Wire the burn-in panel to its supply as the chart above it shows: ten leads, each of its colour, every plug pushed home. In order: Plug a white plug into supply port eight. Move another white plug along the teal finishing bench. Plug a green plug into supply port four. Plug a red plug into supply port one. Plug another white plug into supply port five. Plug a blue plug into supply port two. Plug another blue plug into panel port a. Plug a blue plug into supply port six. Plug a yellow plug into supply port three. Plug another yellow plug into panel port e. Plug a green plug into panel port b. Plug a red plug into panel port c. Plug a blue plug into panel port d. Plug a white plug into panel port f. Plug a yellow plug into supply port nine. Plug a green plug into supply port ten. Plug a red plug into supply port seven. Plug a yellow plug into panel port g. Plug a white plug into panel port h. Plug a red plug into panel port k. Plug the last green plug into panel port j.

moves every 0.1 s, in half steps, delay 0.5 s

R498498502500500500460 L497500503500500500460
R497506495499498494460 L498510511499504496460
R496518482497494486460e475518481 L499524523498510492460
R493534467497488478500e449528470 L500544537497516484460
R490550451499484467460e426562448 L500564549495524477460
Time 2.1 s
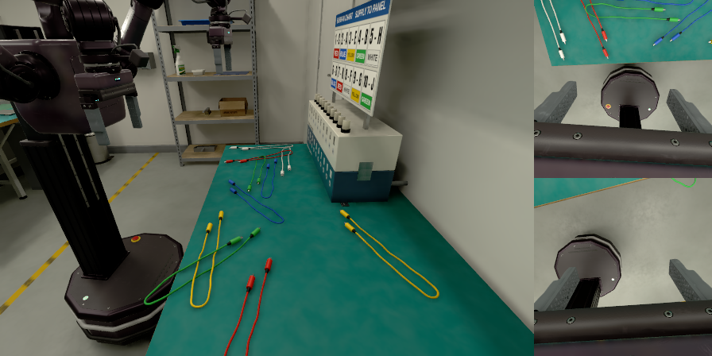C527 R422542388500600500488500401110e350462366 L467519488500600500488500401110e399454527

R490554453499482465460e424592439 L498566549493526477460e508536617
R494550460498486472460e439596452 L498556539492522481461e508544596
R497546466499488476460e444568475 L502552536494518483500e509548582
R497546468499488478500e441526500 L502554536494520483500e504552579
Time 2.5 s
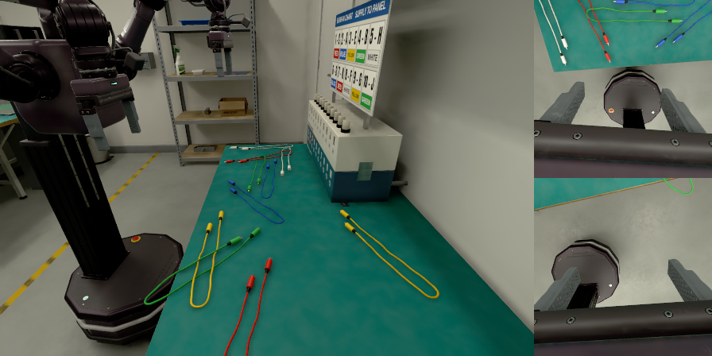C527 R422545385507600499492500400100e347464364 L467523491504600500483500401084e399454533

R493550467501488475500e439496519 L502566547492524481500e499570592
R489554466501488475500e443490522 L499580555487526478500e490596606
R491552467501488475500 L500582557487526478500e477600603
R493550469502490479500 L501578551488526480500e467598587
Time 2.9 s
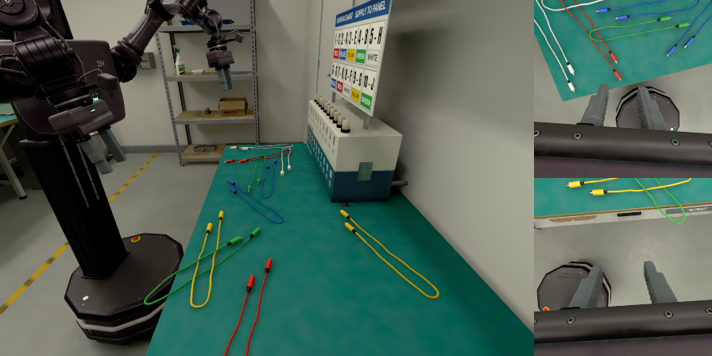C527 R421557375530596502503501400042e331482353 L467537500520598493466500406027e400461557

R494544471503492483500 L500570541488522482500e463584567
R495536477503494487500 L501560533489516486500e464572551
R495522487502496491500 L500554531492516490500e469566537
L500554529492514490500e469558529
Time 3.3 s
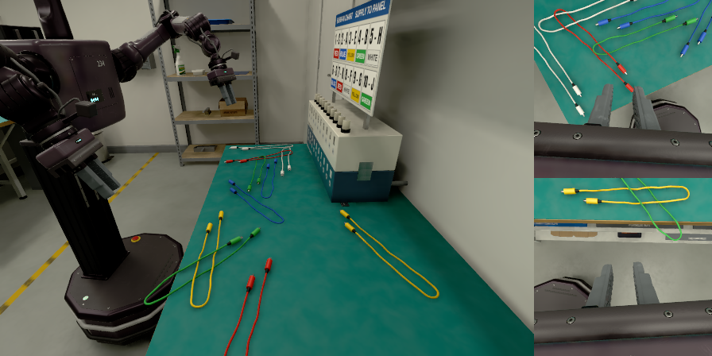C527 R420570367548587507514500401024e316484356 L468555512533592479447500415024e398482584

L500548527492512490500
L499540523492510491500
L499524515495506495500
hold
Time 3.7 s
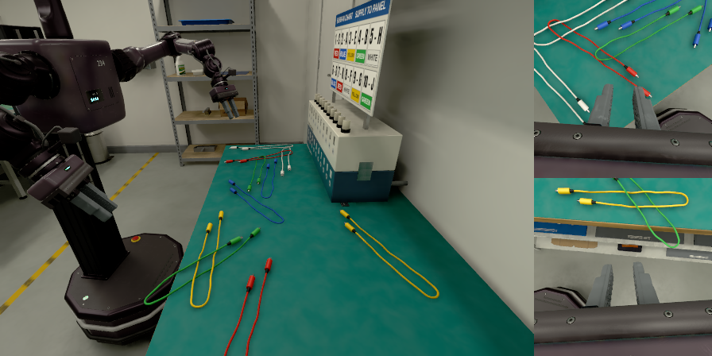C527 R420578362556582511519500402024e314484357 L469569520539586467435500424024e390499596

hold
hold
hold
hold
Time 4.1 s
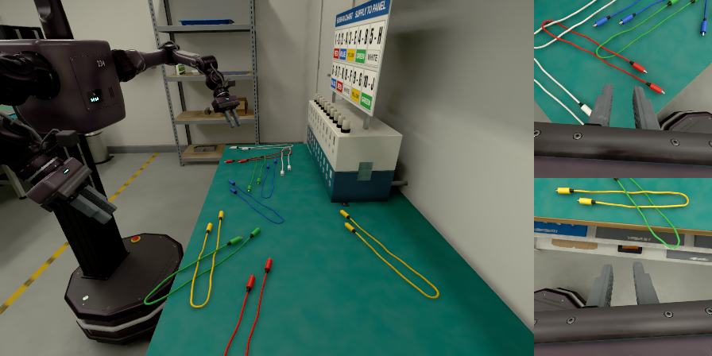C527 R419578362556582511519500402024e313484357 L469578524541582460430500429024e385506600

R498498502 L496498501
R497496503 L496496501
R497498503
hold
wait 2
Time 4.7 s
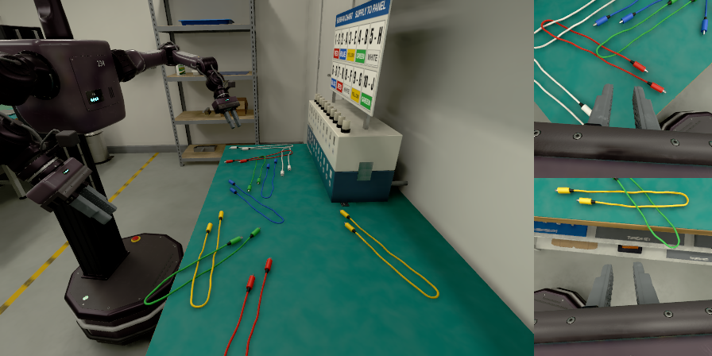C527 R419578362556582511519500402024e314484357 L469578524541582459430500429024e384507600

B502499503
B509494513
B520487527
B531480541
B541475553
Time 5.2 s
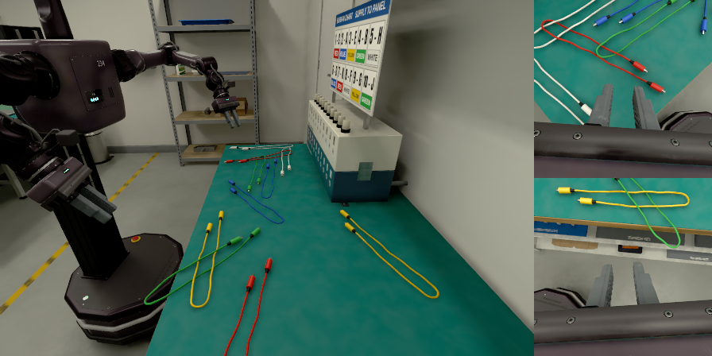C527 R419578362556582511519500402024e313484357 L469578524541582459430500429024e384507600

B548471562
B552469567
B552469568
B550470566
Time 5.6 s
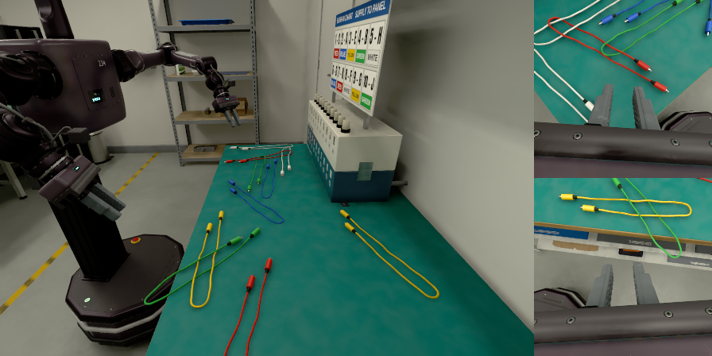C527 R427577363556582513523500403024e322484353 L469577528543581461433500426024e382507599

B546472561
B540476553
B531481542
B520487527
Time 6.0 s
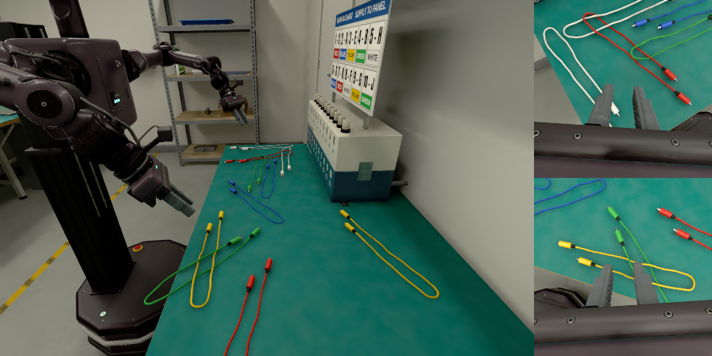C527 R472578369552582525543500410024e377484337 L479578539550582471450500414024e378507591

B509494512
hold
hold
hold
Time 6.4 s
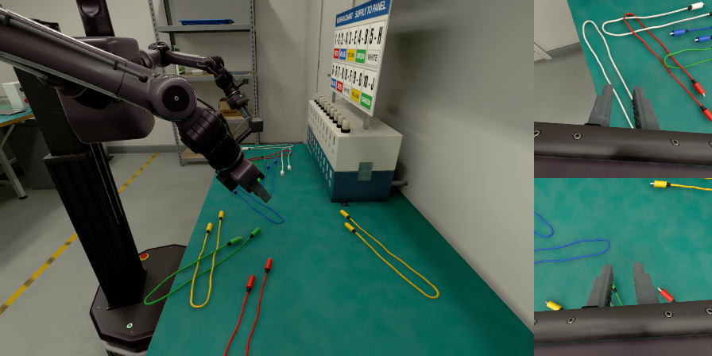C527 R504578381547582533557500418024e408484334 L484578550554582479464500407024e375507585

hold
hold
hold
hold
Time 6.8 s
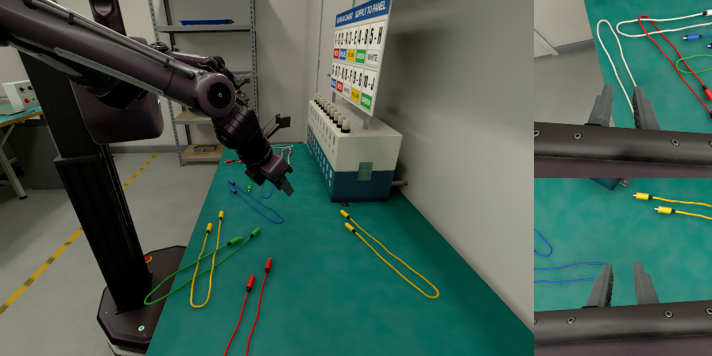C527 R513578386545582535561500421024e420484334 L485578554555582482469500405024e374507583

hold
hold
E499500
E486509
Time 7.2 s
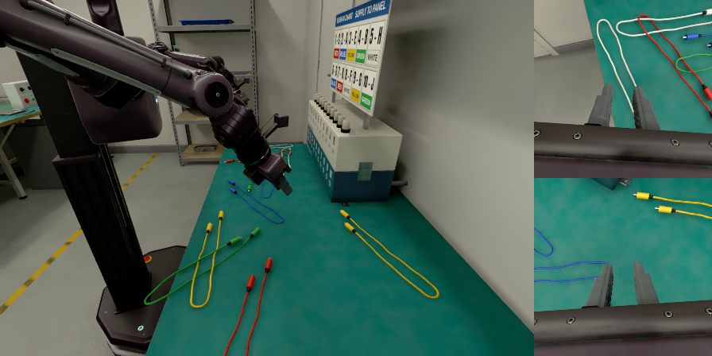C527 R513578386545582535561500421024e421484334 L485578554555582482469500405024e375507583

E461525
E435540
E425546
E439538
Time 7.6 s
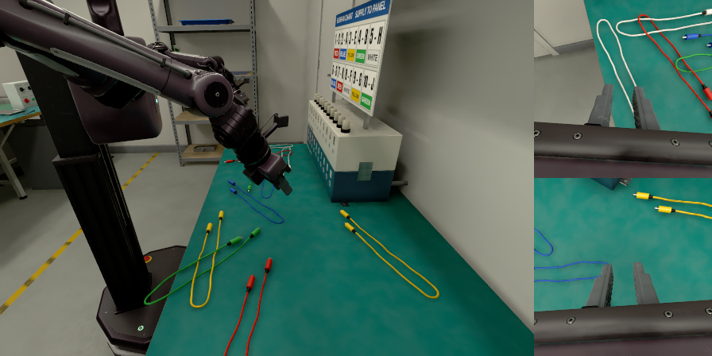C527 R513578386545582535561500421024e421484334 L484578554555582482469500405024e375507583

hold
hold
hold
hold
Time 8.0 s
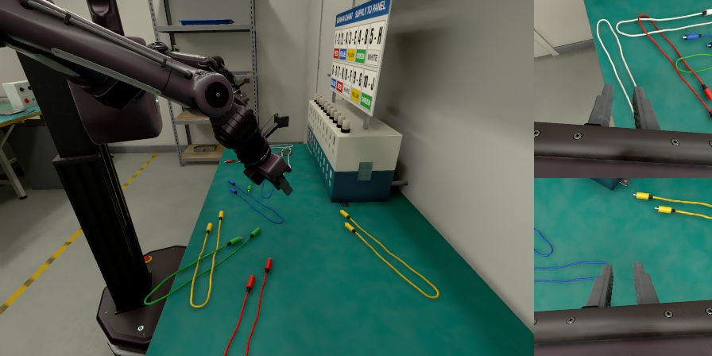C527 R513578386545582535561500421024e421484334 L485578554555582482469500405024e375507583

hold
hold
hold
L508502481500510500500
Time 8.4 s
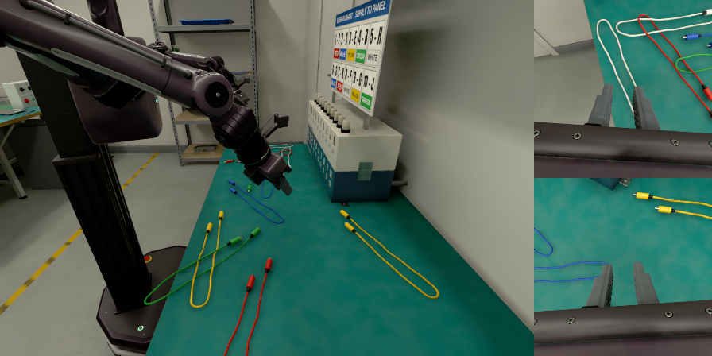C527 R513578386545582535561500421024e421484334 L485578554555582482469500405024e375507583

L520504460500520500500
L536506436500532500500
L546510417500544500500
L551514407500550500500e605474482
L553518403500552500500e614478471
L555518400500552498500e615486461
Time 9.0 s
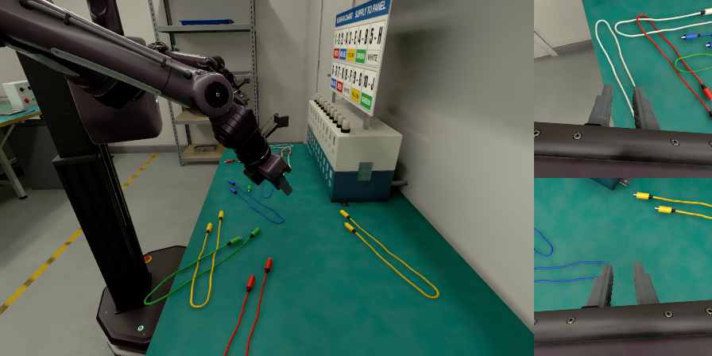C527 R513578386545582535561500421024e421484334 L486578551554582479464500407024e379505583

L553520401500552498500e614496451
L553524403500552500500e615500439
L553528405500552500500e615510425
L553530405500550498500e610516411
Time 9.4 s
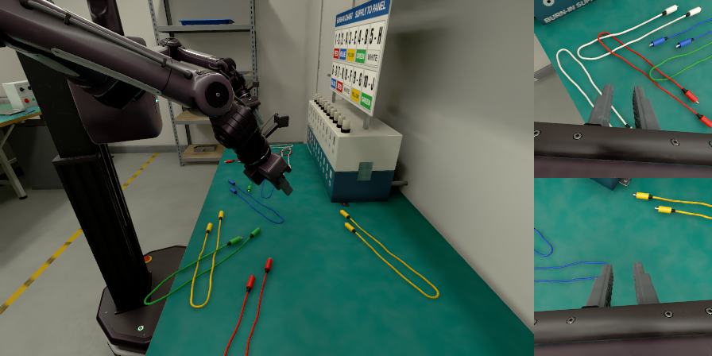C527 R513578386545582535561500421024e421484334 L497581533543582463435500424024e401500580

L551532407500548498500
L548532415500546500500
L541532424500540500500
L527534449500526498500
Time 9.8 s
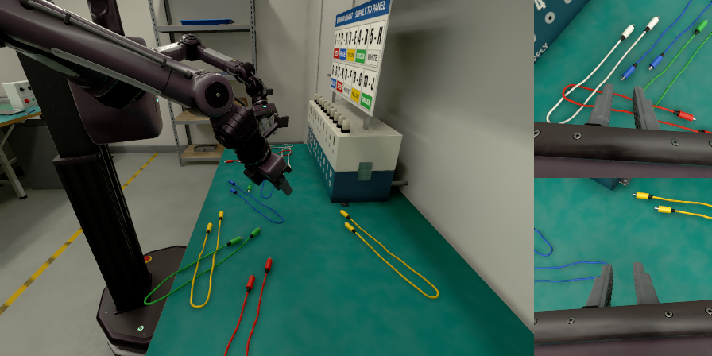C527 R513578386545582535561500421024e420484334 L508586513528582450413500451024e420500571

L513532473500514498500
L503518492
hold
hold
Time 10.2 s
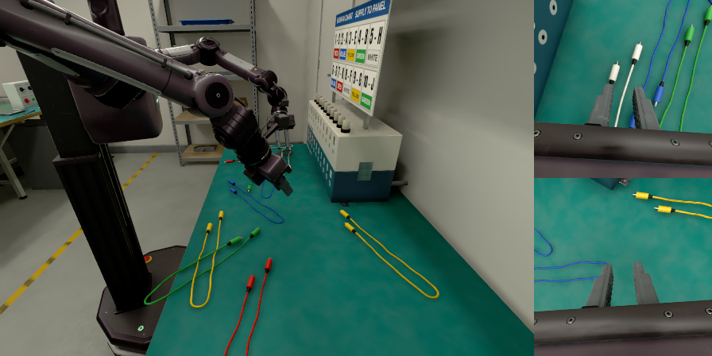C527 R513578386545582535561500421024e420484334 L520593493507582443401499487024e443504549

hold
hold
hold
L496500504
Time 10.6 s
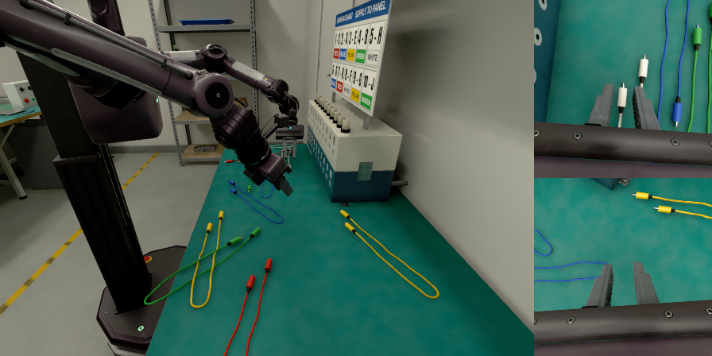C527 R513578386545582535561500421024e420484334 L524600485499582443400500501024e450510536

hold
hold
hold
L496510500500502500500
L496524500500504500500
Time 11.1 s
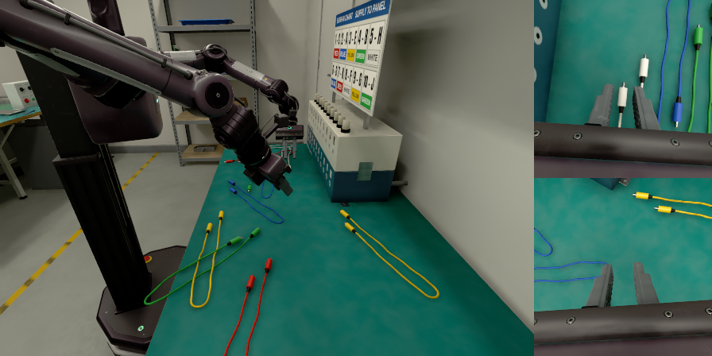C527 R513578386545582535561500421024e420484334 L524600485500582443400500501024e450510537

L496530500
L496530500500502500500
L496528500
L496524500
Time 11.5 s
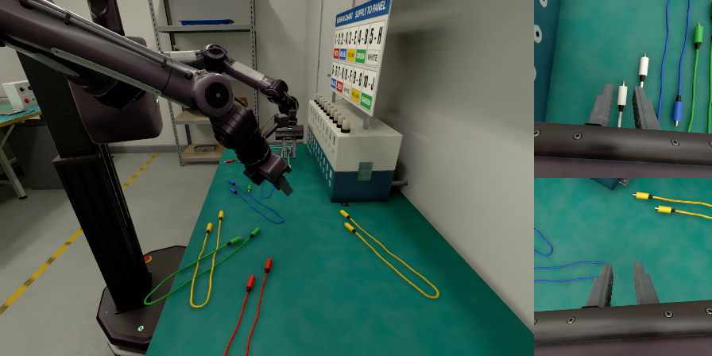C527 R513578386545582535561500421024e420484334 L524600485499582443400500501024e450510537

L498512502500500498500
hold
hold
L496498500500500500476
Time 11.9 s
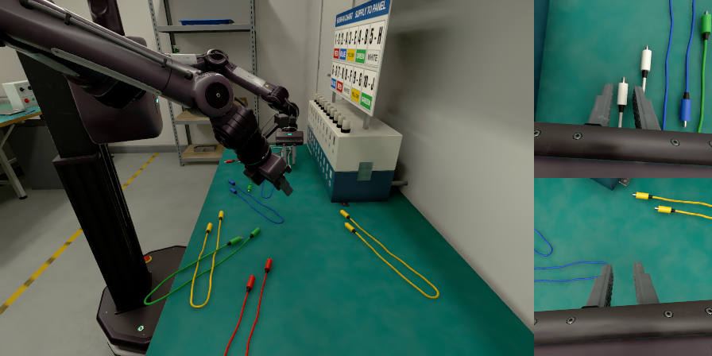C527 R513578386545582535561500421024e420484334 L524607485498582443400499503024e451515534

hold
hold
hold
hold
hold
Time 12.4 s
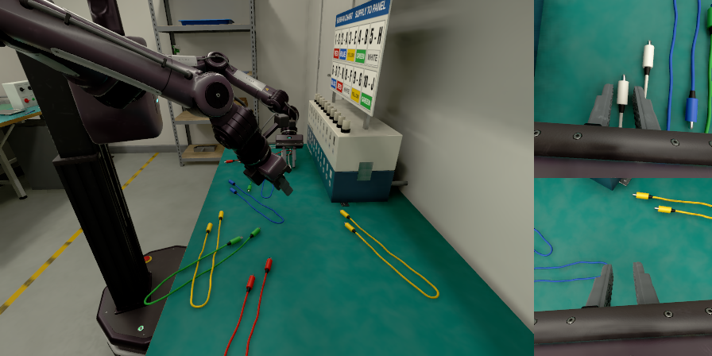C527 R513578386545582535561500421024e420484334 L524609485498582443400500503024e451517533

hold
hold
L498478500
L498454500500498500500
L502434496500488502500
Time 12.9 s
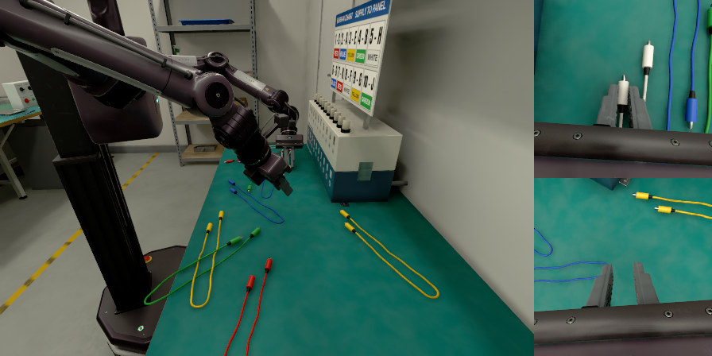C527 R513578386545582535561500421024e420484334 L524609485498582443400500503012e451517533

L505420489500478504500
L510406481499464508500e486452525
L513402471497450510500e483456528
L511426463495438511500e483478528
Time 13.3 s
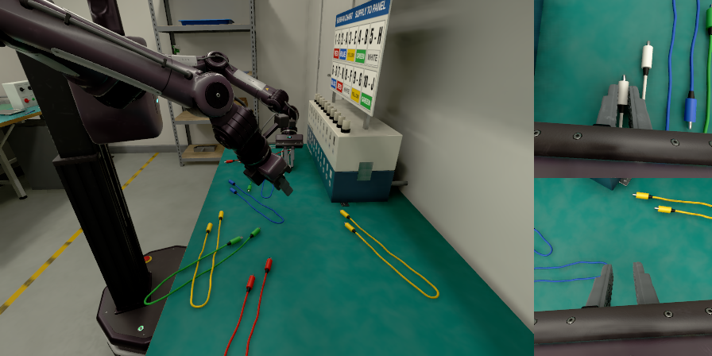C527 R513578386545582535561500421024e420484334 L524608485498582443400500503012e451516534

L508460459495434513500
L506490457493430513500
L504508457491430511500
L502520456489430509500
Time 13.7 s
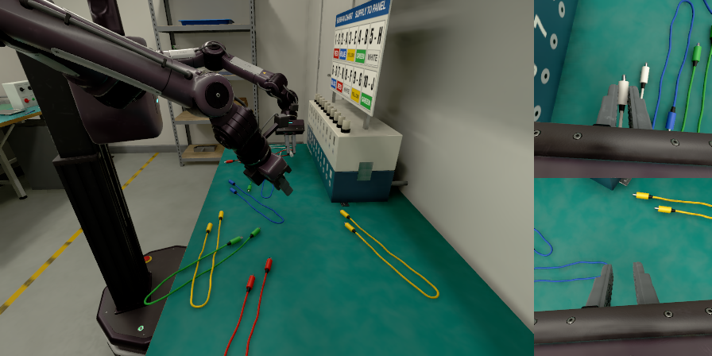C527 R513578386545582535561500421024e420484334 L526591483505582443401497486012e448506540

L502524458489430507500e509536489
L502530458488430505500e514534477
L504534457486430503500e519540462
L510536461488436501500
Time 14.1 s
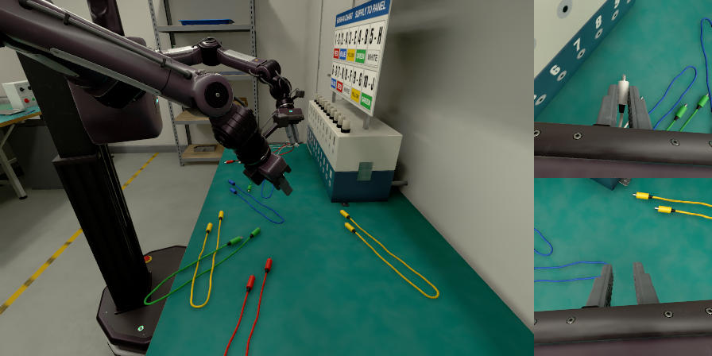C527 R513578386545582535561500421024e420484334 L528581474526582448421487441012e445505545

L519538468490448501500
L532532481494468501500
L544526494498486500500
L544520502
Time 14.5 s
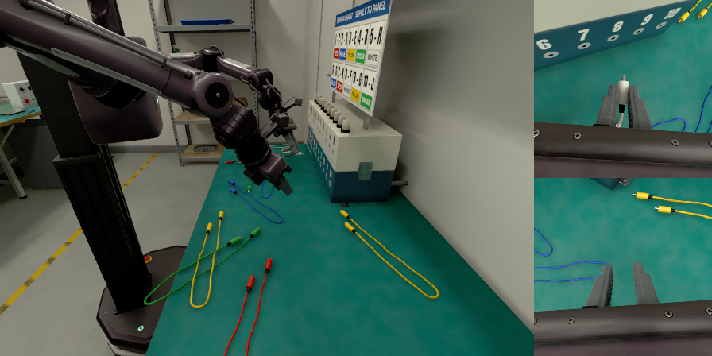C527 R513578386545582535561500421024e420484334 L530588463548579463469475408012e448515542

L536516503
L520508502498500498500
hold
hold
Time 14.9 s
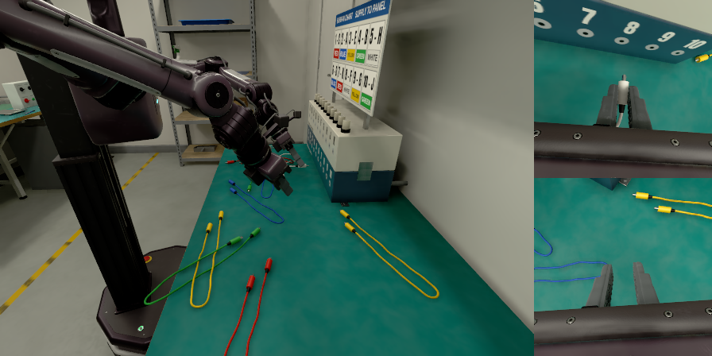C527 R513578386545582535561500421024e420484334 L536596457557578475500470405012e451523531

hold
hold
hold
hold
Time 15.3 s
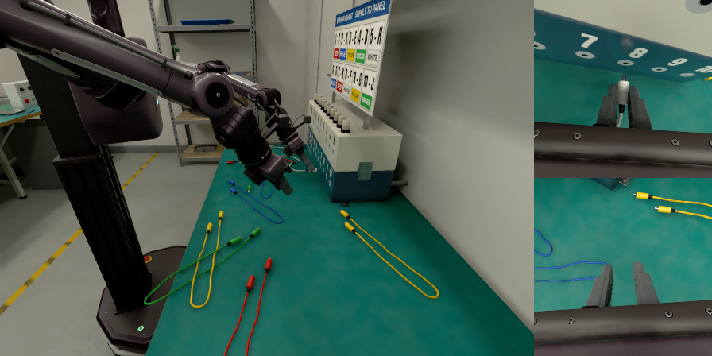C527 R513578386545582535561500421024e420484334 L543599457558578475501469405012e452524527

L498498498
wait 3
L504496502
L510494501
L514496501e506494477
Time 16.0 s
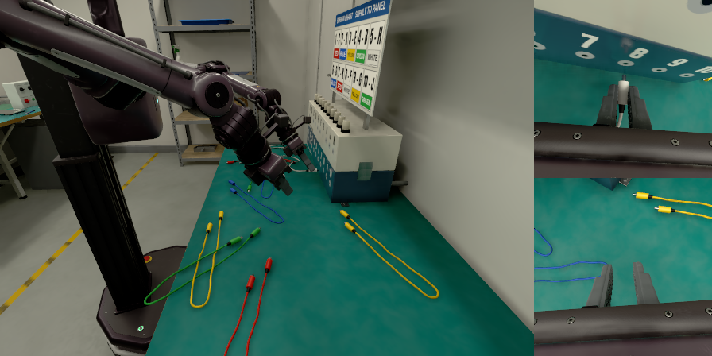C527 R513578386545582535561500421024e420484334 L543599457558578475501469405012e452525527

L514498503
L514496503
L514498501
L516496500
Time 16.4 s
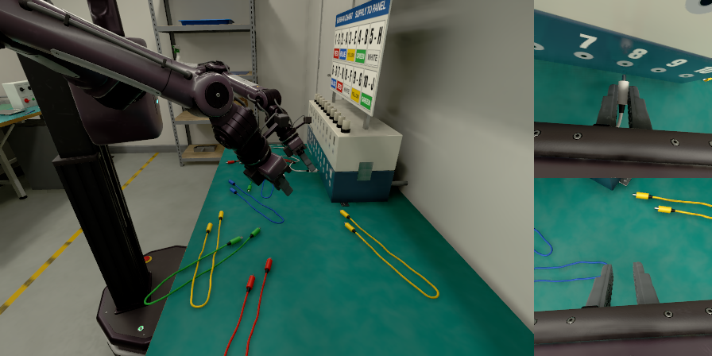C527 R513578386545582535561500421024e420484334 L544599457558578475501469405012e452525526

L518496500
L520496500
L522496500
L514496501
